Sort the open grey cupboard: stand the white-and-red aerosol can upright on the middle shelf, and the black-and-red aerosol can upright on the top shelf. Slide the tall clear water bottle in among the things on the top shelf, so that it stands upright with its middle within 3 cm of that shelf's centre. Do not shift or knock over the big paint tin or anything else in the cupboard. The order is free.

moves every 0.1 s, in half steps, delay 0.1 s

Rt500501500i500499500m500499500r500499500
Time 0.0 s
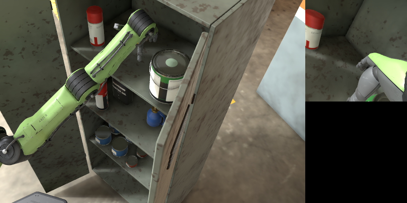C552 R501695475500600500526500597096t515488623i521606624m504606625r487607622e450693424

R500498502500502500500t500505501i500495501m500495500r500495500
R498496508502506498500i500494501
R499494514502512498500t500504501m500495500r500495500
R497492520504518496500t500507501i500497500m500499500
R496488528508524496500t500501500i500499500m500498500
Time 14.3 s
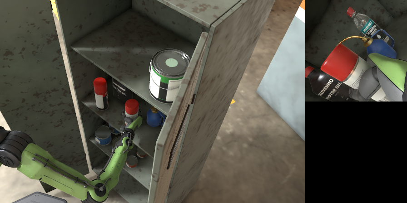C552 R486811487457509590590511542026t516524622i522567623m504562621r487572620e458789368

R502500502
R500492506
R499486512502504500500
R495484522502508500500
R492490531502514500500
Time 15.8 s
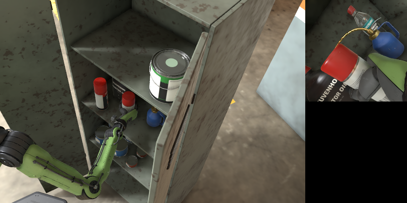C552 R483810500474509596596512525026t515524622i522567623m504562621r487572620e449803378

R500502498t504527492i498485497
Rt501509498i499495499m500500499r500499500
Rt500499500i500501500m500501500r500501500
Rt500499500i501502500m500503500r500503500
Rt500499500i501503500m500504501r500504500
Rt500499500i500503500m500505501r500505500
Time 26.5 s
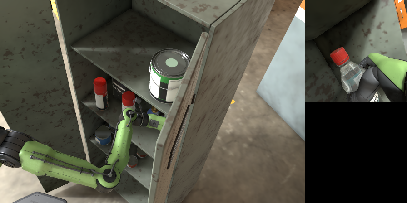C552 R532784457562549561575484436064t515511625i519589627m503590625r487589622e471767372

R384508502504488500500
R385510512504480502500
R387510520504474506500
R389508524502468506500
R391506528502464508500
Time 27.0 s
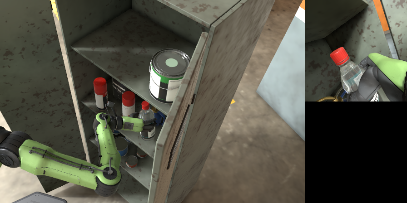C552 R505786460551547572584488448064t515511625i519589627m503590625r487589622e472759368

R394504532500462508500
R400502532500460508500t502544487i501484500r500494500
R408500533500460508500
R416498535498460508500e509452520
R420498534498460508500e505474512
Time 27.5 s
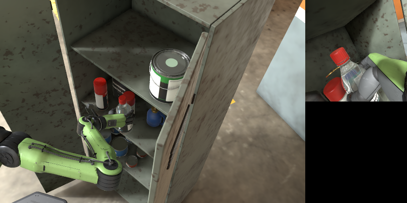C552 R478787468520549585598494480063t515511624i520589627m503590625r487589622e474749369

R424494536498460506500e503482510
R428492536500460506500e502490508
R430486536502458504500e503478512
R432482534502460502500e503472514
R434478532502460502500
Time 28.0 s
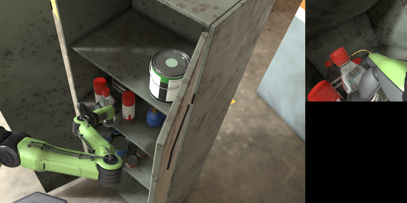C552 R458785477486549586599499516063t514511624i520589627m503590625r487589622e475744371

R434472530502460502500
R435464528502458500500
R435458526504460500500e499456516
R435450522506460498500
R435440518508460496500
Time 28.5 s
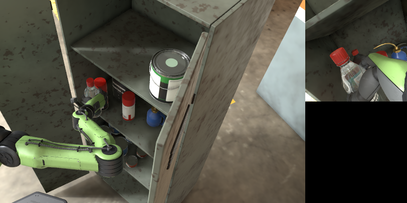C552 R440777484456547577587499550063t514511624i520589627m503590625r487589622e475734375

R437430516510460493500
R438422509512462491500
R440416503511464489500
R446416499513468489500
R456426494511472489500
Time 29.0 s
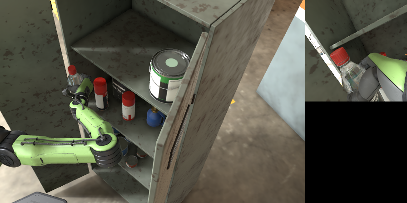C552 R422756486434545560562487577063t514511624i520589627m503590625r487589622e472718377

R470448494510480493500
R488472497
R498494498502498500500
hold
hold
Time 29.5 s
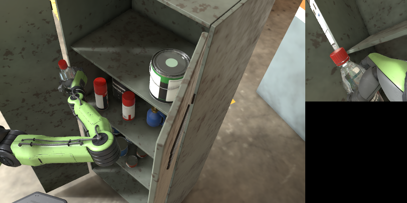C552 R418750485430545556554482582063t514511624i520589627m503590625r487589622e472715376

Rt504544487i501485500
R498496498
R500490498
R500482498
R500472498
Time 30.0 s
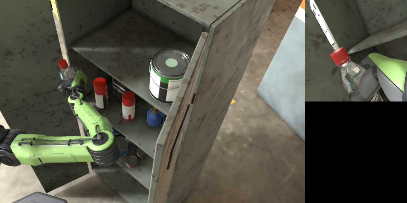C552 R418748485430545556554482582063t515511624i520589627m503590625r487589622e472714376

R498462498
R498450500e494446500
R498442500e492438500
R498434500e490430501
R500440498e496440500
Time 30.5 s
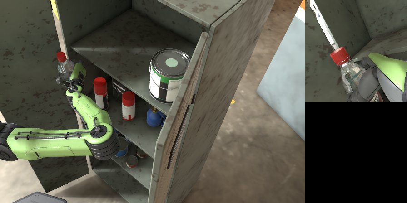C552 R418737485430545556554482582063t515511624i520589627m503590625r487589622e471704376

R500446496e498448500
R500452496e500454500
R500450496e500454500
R500452498e500454500
R500448498e498450500
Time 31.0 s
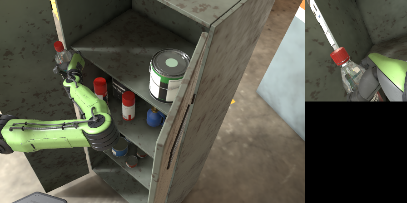C552 R418723485430545556554482582063t515511624i520589627m503590625r487589622e471687376

R500450498e498450500
R500448496e498450500
R500450496e498450500
R500450496e498452500
R500450496e500452500
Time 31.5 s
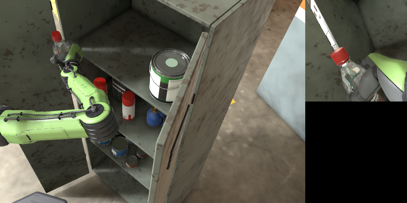C552 R418710485431545556554482582063t515511624i520589627m503590625r487589622e471675376

R500450498e500452500
R500452498e500454500
R500458496e502460500
R500466496e504470500
R500478498
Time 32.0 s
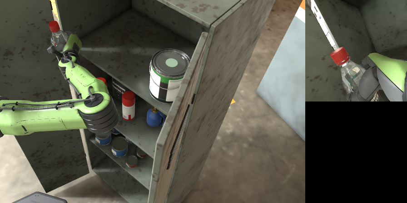C552 R418700485430545556554482582063t515511624i520589627m503590625r487589622e471666376

R500490498
hold
hold
hold
hold
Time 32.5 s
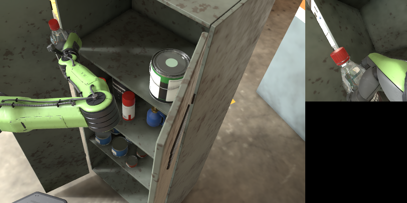C552 R418698485430545556554482582063t515511624i520589627m503590625r487589622e472664376

R510474505506508500500
R527454511512518501500
R543452514516526501500
R553462513518532503500
R563474511518534503500
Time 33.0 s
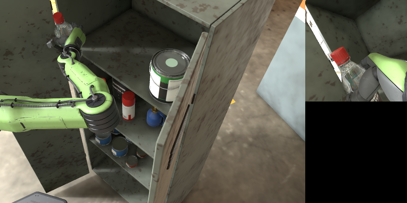C552 R425691488439539568565476572063t515511624i520589627m503590625r487589622e472664375

R566478504518536503500
R566486500518536503500e511578489
R566494494518536503500
R566492492516536503500
R566494490514536503500t502544488i502485501
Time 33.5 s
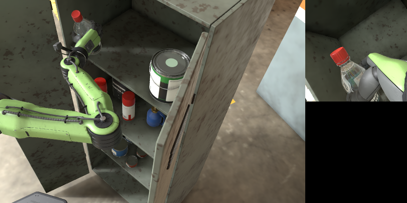C552 R444687490464525590585469543063t515511624i520589627m503590625r487589622e475681372

R563498488512538503500
R564498490510538505500
R564498494506538508500
R562496499504538508500
R560496503499538510500
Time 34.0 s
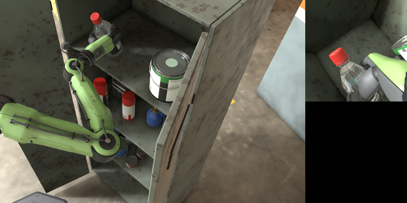C552 R465687488499516599596473505064t515511624i521589627m503590625r487589622e470718380

R560492507495536514500
R563490513491534517500
R567490514487530519500
R571492516483528519500
R577494518481524521500
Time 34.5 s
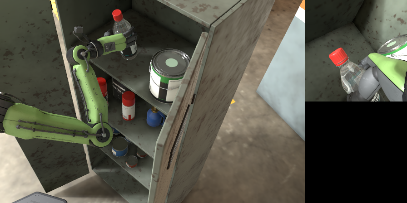C552 R483687492524529593597487479064t514511624i521589627m503590625r487589622e461732405

R587494523479522521500
R594496527479518521500
R592502529485512517500
R580510526491508511500
R555516513494504504500
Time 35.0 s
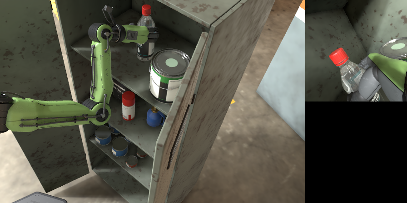C552 R506690500529548583594499467064t514511624i521589627m504591625r487589622e459725422

R530516502
R510514495t505544487i500485500
R500512494
R496504496
R498498498500500500500
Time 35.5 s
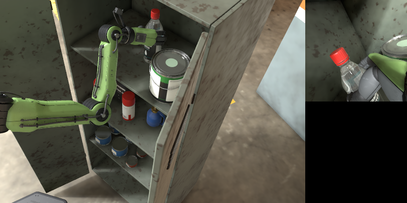C552 R510695501530549582594499467063t515511624i521589627m504591625r487589622e459726421

hold
hold
R498500498t502534493i500489501m501483498r500495500
Rt500512499i500496500m500494500r500498500
Rt500499500i500501500m500501500r500501500
Rt500499500i500502500m500502500r500502500
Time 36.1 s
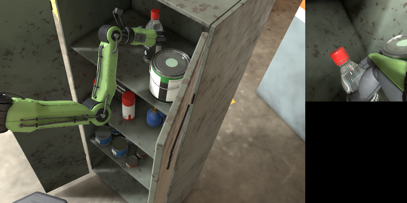C552 R510695501530549582594499466065t515510625i520590627m504591626r487589622e459726420

Rt500499500i500503501m500503500r500504500
Rt500498500m500504500r500504500
Rt500484499i500509498m500511500r500510500
Rt500476496i501510497m500512500r501513500
Rt500483497i501510497
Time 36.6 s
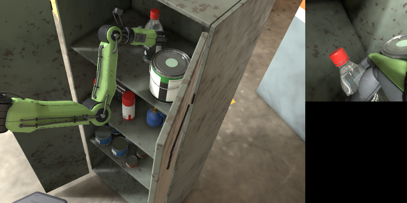C552 R510695501530549582594499466081t515502625i520597627m504598626r487596622e459726420

Rt500495499i500504499
hold
Rt500502501r500501500
hold
hold
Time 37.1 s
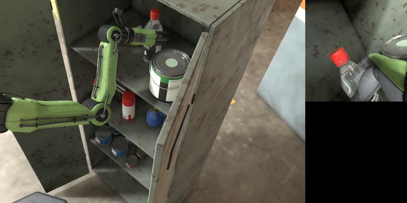C552 R510695501530549582594499466096t515487623i521606624m504606626r488607622e459726420

hold
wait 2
R500494496498500498500
R502488492496498492500
R501482488493496486500
R497480480491494482500
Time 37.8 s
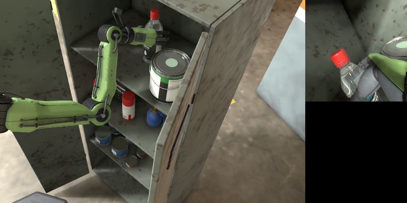C552 R510693500531550581594495467096t515487623i521606624m504606626r488607622e460725419

R490474468487494477500
R483470455484494469500
R467476448484494465500
R451486449486490465500
R434498464488486467500
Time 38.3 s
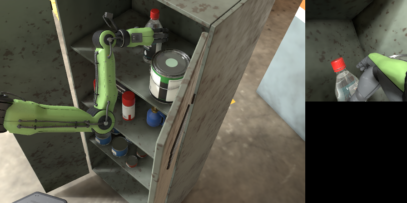C552 R507687491538551577592471474096t515487623i521606624m504607626r488607622e464725408

R423510480488480471500
R416524495487474475500
R414534505487470477500
R414540511487466481500
R417544513487466483500
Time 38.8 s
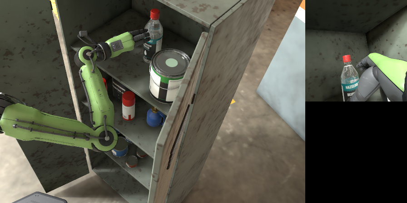C552 R487691485537549579583445495096t515487623i521606624m504607626r488607622e468723389

R417548515487464487500
R419548515487464487500
R421548512489464489500
R420550508489462489500
R422550504489462489500
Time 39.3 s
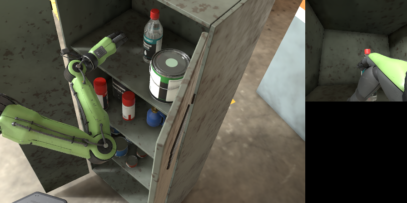C552 R465702488518554582571435526096t515487623i521606624m504607626r488607622e467724380

R424548502489462489500
R426548500491462488500
R426548498493462488500
R424550494493462488500
R423552488495462490500
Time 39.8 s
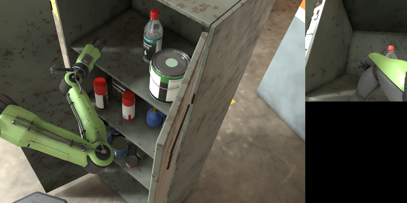C552 R443716488494560580548431555096t515487623i521606624m504607626r488607622e465726371

R423556480497462490500
R424562474498464492500
R436574467496470500500
R454586466494480508500
R484596473491496519500
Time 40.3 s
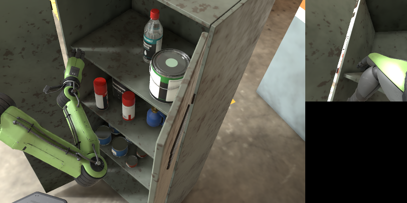C552 R423734481474563574526431568096t515487623i521606624m504607626r488607622e457734361

R511602483490508529500
R532600494490516533500
R544596502490522533500
R548592505492524531500
R550588507492524531500
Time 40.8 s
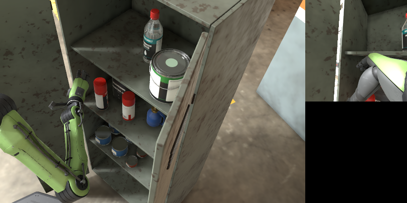C552 R429759479466560572549446568096t515487623i521606624m504607626r488607622e441747354

R551586509494524530500
R551586511494526530500
R549586515494526530500
R547586517496526528500
R545586524498526530500
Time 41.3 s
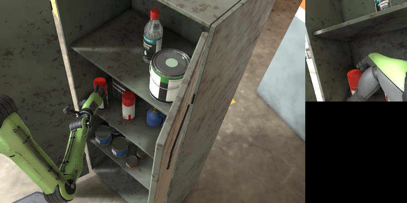C552 R441779481467556576573465558096t515487623i521606624m504607626r488607622e432755358

R542584530498526530500
R532570534499522526500
R522554535501516520500
R511530523501510512500
R505510510
